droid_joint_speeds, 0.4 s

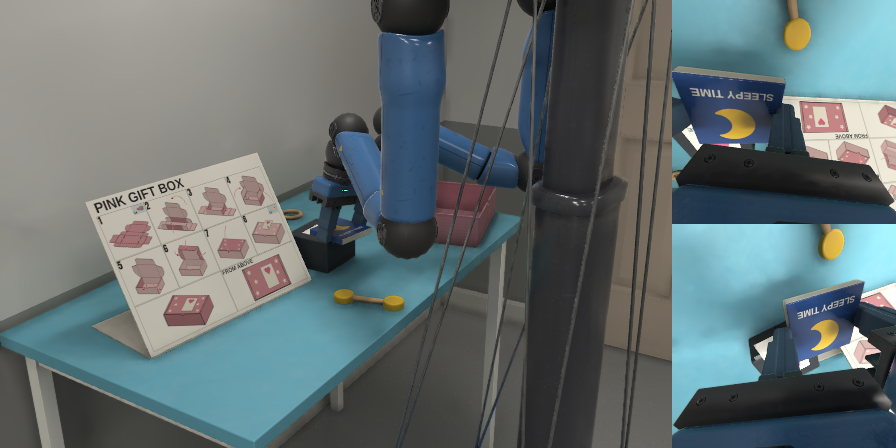R joints -29 -7 121 10 -98 33, 374 -7 121, 16 28 -95, -1 96 29, 0. L joints -31 -6 121 -15 -112 23, 376 103 119, 16 18 -97, 2 98 19, 0. Torso joints 717. Base. Camera -629 1177 697, 63 -69 -35, -75 -67 -2

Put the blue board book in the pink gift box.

[-0.01, 0.00, 0.00, 0.00, 0.00, 0.01, 1.00, 0.01, 0.00, 0.01, 0.00, 0.00, 0.00, 0.99, 0.000, -0.015, -0.023, -0.063]
